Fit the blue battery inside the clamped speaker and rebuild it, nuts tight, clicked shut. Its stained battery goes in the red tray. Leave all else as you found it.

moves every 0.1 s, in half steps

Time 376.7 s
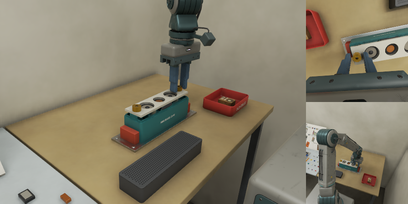C524 R519565416499600500429499429031e543442362

R500500500501496499500
R500500500501460499500
R500500500500412500500
R501500501499386499500
R501500501499380499500
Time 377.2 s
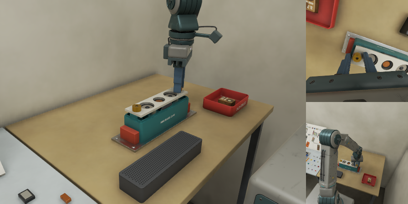C524 R519565417500600500486500401031e547441366

R499500499499378499500
R500500500499378501500
R500500500499380501500
R500500500500380500500
R500500500499380499500
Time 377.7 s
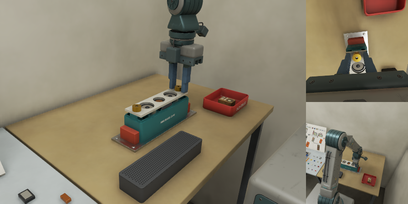C524 R519565417500600500577501436031e554440373

R500500500499380499500
R500500500500378500500
R500500500500378500500
R500500500500380500500e531500531
R500500500499380499500
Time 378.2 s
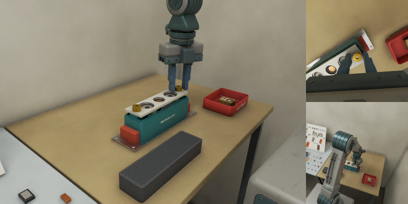C524 R519565417500600500586500551031e561439380

R501500501499380499500
R500500500500380500500
R500500500500380500500
R501500499500380500500
R500500500500378500500
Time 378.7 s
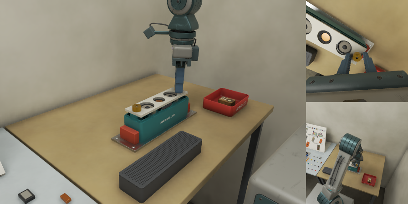C524 R519565417500600500492500600031e568440387

R500500500500378500500
R500500500500380500500
R500500500500380500500
R500502500500380500500
R500500500500380500500
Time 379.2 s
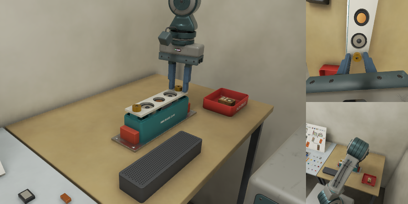C524 R519566417500600500407500536031e575443395

R500500500500380500500
R500500500500380500500
R500500500500380500500
R500500500500382500480
R500500500501420501500
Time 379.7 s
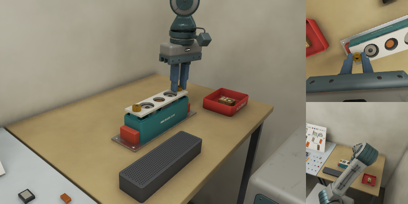C524 R519565417500600500419500441021e584449404

R500500500500466500500
hold
R500500500500504500500
R500500500500542500500
R500502500500588500500e481484477
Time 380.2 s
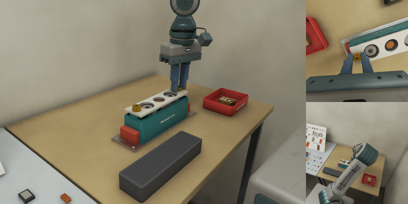C524 R519565417500600500421500438020e584449404

R500502500500614500500
R500502500500620500500
R500502500500622500500
R500500500500622500500
R501500499500622500500
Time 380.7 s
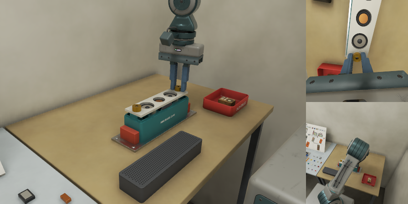C524 R519565417500600500414500551020e576443395

R501500499500620500500
R501500499500620500500
R501500499500622500500
R501500499500622500500
R501500499500620500500
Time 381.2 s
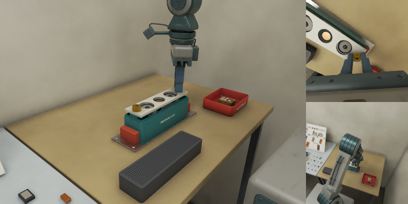C524 R519565417500600500498500600020e568440387

R501500499500620500500
R501500499500620500500
R501500499500620500500
R501500499500622500500
R501500499500622500500
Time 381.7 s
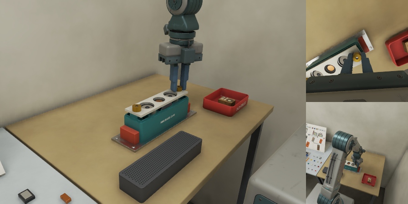C524 R519565417500600500589500546020e561439380

R501500499500620500500e479498481
R501500499500620500500
R501500499500622500500
R501500499500622500500
R501500499501620501500
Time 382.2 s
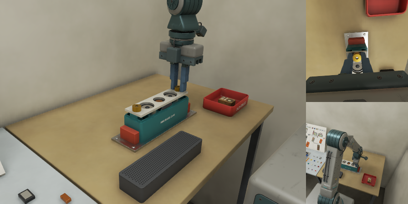C524 R519566417500600500572500431020e554440374

R501500499501620501500
R501500499500620500500
R501500499500620500500
R500500500501620499500
R500500500501622499500
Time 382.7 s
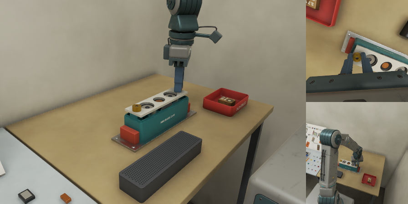C524 R519566417500600500481500402020e547441366

R500500500503618500500e475508474
R500500500503580500500
R500500500500534500500
hold
hold
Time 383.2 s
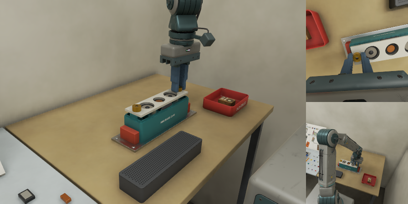C524 R519566417500600500429500430020e543442363

R500500500500498500512
hold
hold
hold
R500500500500482500500
R500500500500436500500
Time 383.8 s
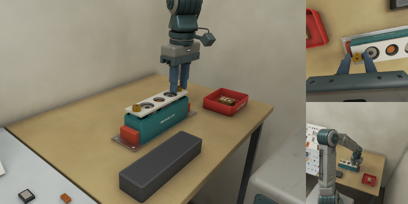C524 R519566416500600500433500426032e544442363

R500500500500396500500
R501500501500382500500
R500500500499380499500
R500500500499378499500
R500500500500378500500
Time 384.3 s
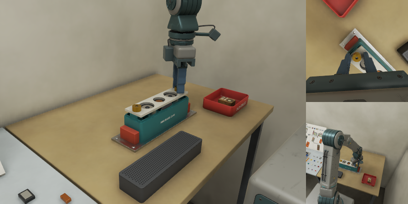C524 R519566417500600500531500405032e550440370

R501500499500380500500
R501500499499380499500
R500500500499380499500
R499500501500380500500
R500500500500378500500
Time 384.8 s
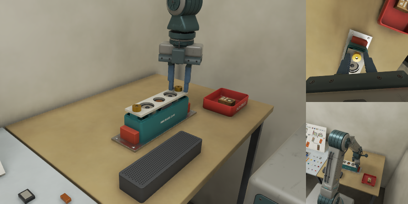C524 R519566417500600501599500486032e557439376

R500500500499378499500
R500500500499380499500
R500500500500380500500
R500500500500380500500
R500500500500380500500
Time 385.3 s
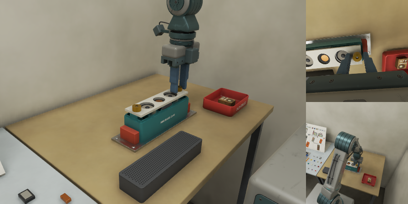C524 R519566417500600501555500583032e564440383

R500500500499380499500
R501500499499380499500
R500500500500380500500
R500500500500378500500
R500500500500378500500e535512535
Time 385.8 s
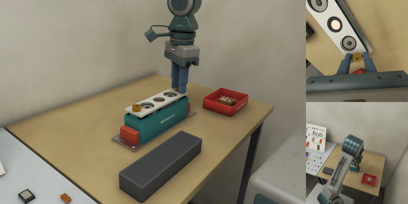C524 R519566417500600500459500591032e571441390

R500500500500380500500
R501500501500380500500
R500500500500380500500
R500500500500380500500
R500500500500380500500
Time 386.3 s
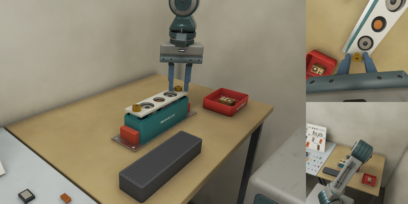C524 R519566417500600500400500492032e580446400

R500500500500380500500
R500500500500398500480
R500500500500444500500
R500500500499482501500
hold
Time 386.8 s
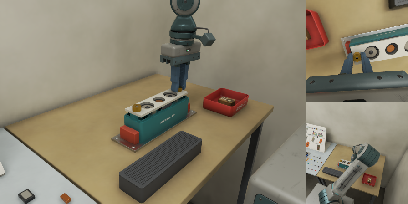C524 R519566417500600500429500429020e585450406

R500502500500520500500
R500502500500566500500
R500502500500604500500
R500502500500618500500
R500502500500620500500
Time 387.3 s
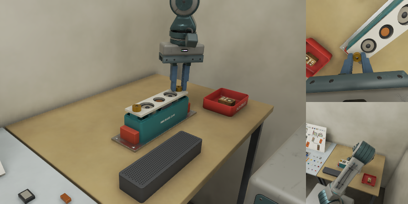C524 R519566417500600500401500486020e580446400

R501502499500622500500
R501502499499622499500
R501502499499622499500
R501502499500620500500
R501502499500620500500
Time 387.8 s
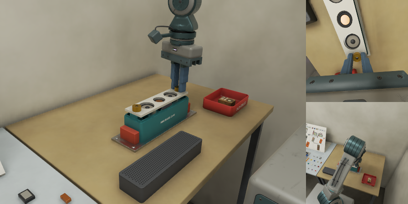C524 R519566417499600500436499577020e572442391

R501502499499622499500
R501502499499622499500e477496478
R501502499500620500500
R501502499500620500500
R501502499500622500500
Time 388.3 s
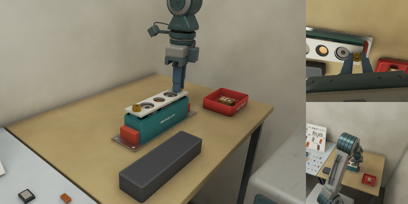C524 R519566417500600501551500586020e565440384

R501502499500622500500
R501502499500620500500
R501502499499620501500
R501502499499602501500
R501502499500558500500
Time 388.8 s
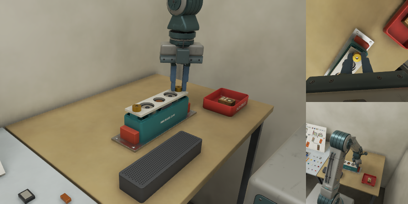C524 R519566417500600500600500497020e558439377

hold
hold
R501502499500526500500
R501502499500554500500
R501502499500566500500
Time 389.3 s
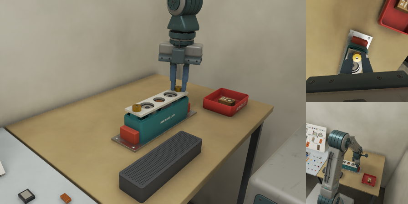C524 R519566417500600500595500469020e556440375

R501500499500566500500
R501500499500566500500
R501500499500568500500
R501500499500568500500
R501500499500568500500
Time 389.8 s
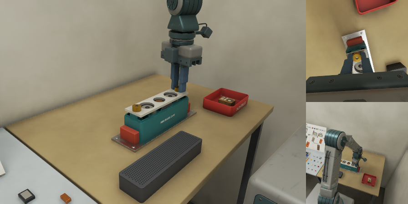C524 R519566417500600500560500420020e552440371

R501500499500566500500e490502490
R501500499500566500500
R501500499500568500500
R501500499500564500500
R501500499500550500500
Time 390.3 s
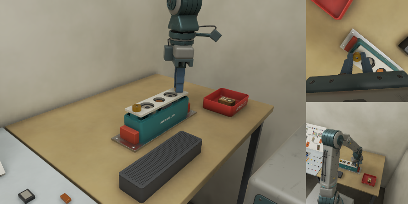C524 R519566417500600500503500400020e549441368

R501500499500534500500
R500500500500486500500
hold
hold
hold
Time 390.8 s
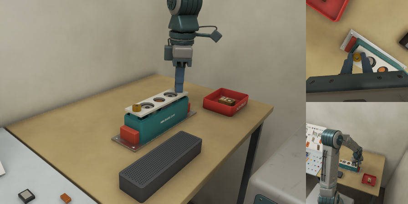C524 R519566417500600500500500400020e549441368

hold
R500500500500520500500
R500500500500542500500
R500500500500554500500
R500500500500556500500
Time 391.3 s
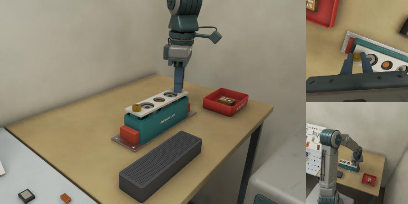C524 R519566417499600500472499404020e547441366

R500500500500556500500
R500500500500554500500
R500500500500554500500
R500500500501550499500
R500500500501532499500
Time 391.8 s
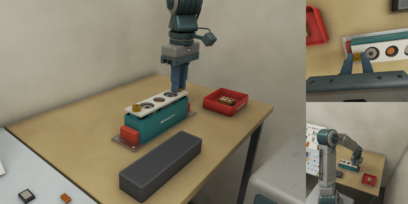C524 R519566417500600500432500427021e543443363

hold
hold
R501500501500500500514
hold
hold
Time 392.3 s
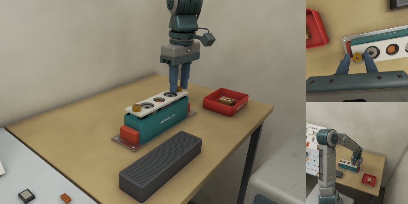C524 R519566417500600500430500428034e543443363

hold
R499494499
R499472499
R498446496500496500500
R490432485500478500500
R478434471500454500500
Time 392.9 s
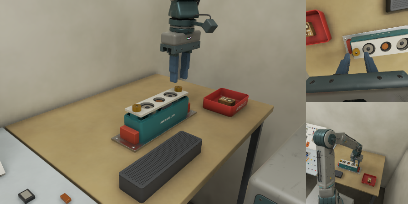C524 R518556415500600500435500424034e548439358

R467454462500426500500
R463474455500406500500
R459488451500398500500
R457492446499396499500
R456492445499396499500
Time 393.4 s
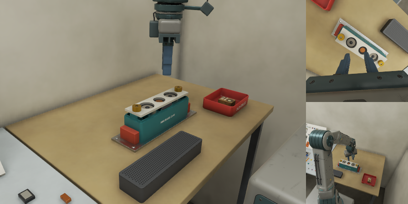C524 R508549403500600500513500401034e555434354

R457492446500396500500
R458492445500396500500
R457492446499396499500
R460500452499396499500
R466510457500402500500
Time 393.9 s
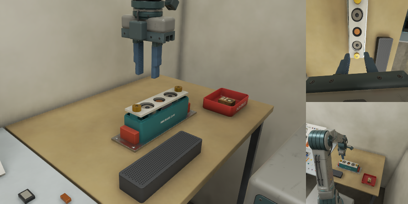C524 R497547388500600500589500455034e556434353

R473528464499430501500
R481548474499462499500
R488566486500484500500
R494572495
R500558500
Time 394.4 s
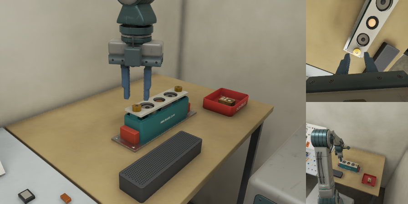C524 R493558382500600500599500489034e547439356

R501538501
R501518499
R501506499500500500477
hold
hold
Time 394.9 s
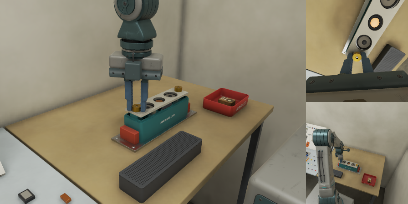C524 R492566383500600500599501489021e544441357

hold
hold
hold
R501500501500530500500
R501500501500558500500
R503500500500570500500
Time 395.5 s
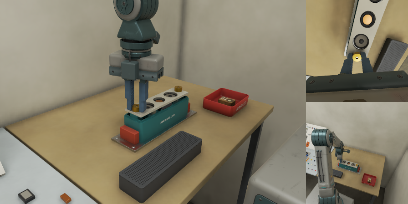C524 R492566383500600500593500463020e543441355

R503500500500572500500
R500500500500500500500
hold
hold
hold
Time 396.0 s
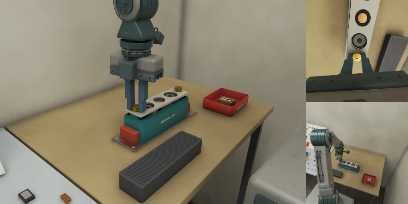C524 R492566382500600500590500457020e543441354

hold
R501500501500504500500
R501500501500522500500
R501500501500544500500
R501500499500556500500
R501500499500558500500
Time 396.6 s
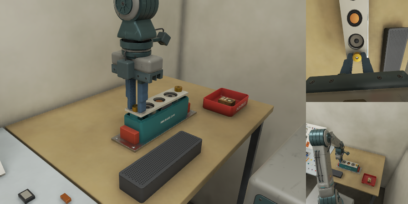C524 R492566383500600500577500436021e542441352

R500500500500558500500
R501500499500552500500
R501500499500532500500
R501500499500512500500
hold
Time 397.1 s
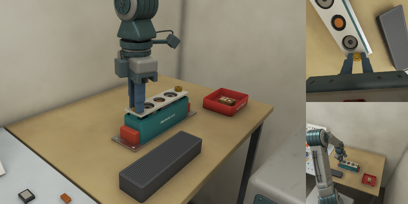C524 R492566383500600500549500413020e540442349

hold
R501500499500498500514
hold
hold
hold
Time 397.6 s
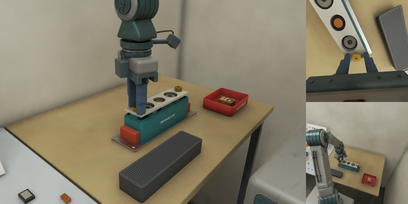C524 R492566382500600500550500413034e540442349

R500486503
R500460503
R504436487500496500508
R511424464500490500500
R520444434500480500517
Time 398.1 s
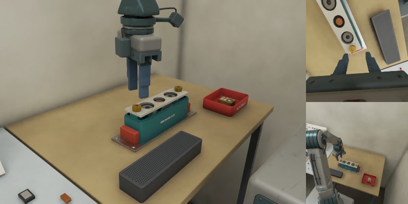C524 R494552378499600500554500416056e549436346

R531486408500470500500
R533518394501464499515
R534526393501464499500
R529522407499470499506
R523518431497478500500
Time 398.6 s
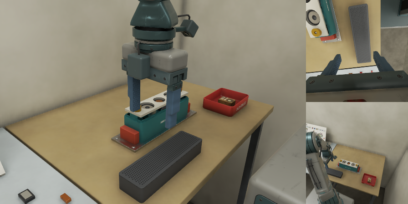C524 R503556352500600500576500435080e559432338

R514512461500486500500
R506504484500494500500
hold
hold
hold
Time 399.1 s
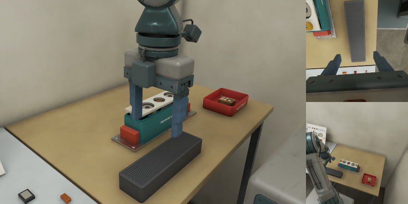C524 R504557349500600500579500439080e560431337

R505522507
R513546515
R521572525
R525586529500502500500
R521582522
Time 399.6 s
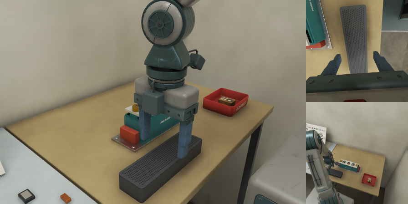C524 R509573354500600500579500438080e549436340

R512568511
R507548504
R503530503
R500514500
R500504500
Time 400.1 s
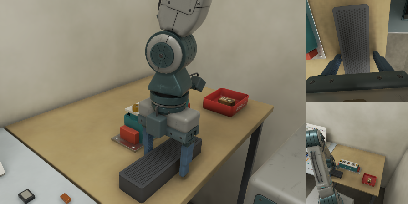C524 R510583355500600501579500438080e539442343

hold
R500500500497500500468
hold
R500500500500500500500
hold
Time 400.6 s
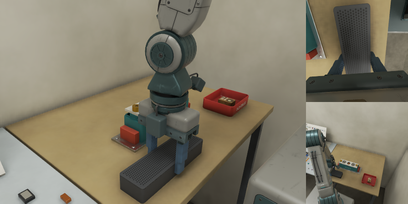C524 R510583355500600500579500438059e539442344

hold
hold
R499476501
R499450504
R498424523
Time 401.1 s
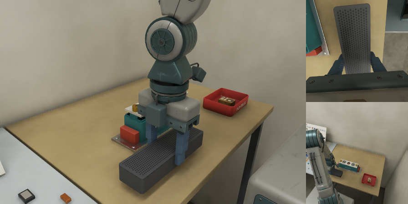C524 R510578355500600500579500438059e544439342

R497414547
R494424579
R494444604
R491458615
R492460615
